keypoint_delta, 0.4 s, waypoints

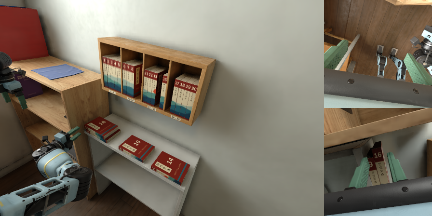R -424 648 705, 35 0 94, 0 -100 0, 36. L -679 463 669, 0 100 0, 93 0 -36, 110. Base. Camera 685, 6 52 85, 99 -12 0

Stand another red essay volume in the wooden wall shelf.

R511499562516502492517502493 L500500500 B500500500
